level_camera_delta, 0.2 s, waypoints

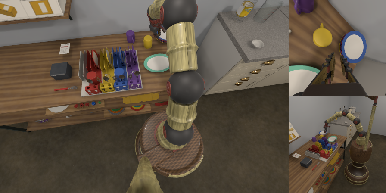R 110 697 850, 20 90 40, 62 -43 65, 18. Base. Camera 834, 0 92 40, 100 0 0

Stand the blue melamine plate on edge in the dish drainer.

R521542528503495485500 B500500500
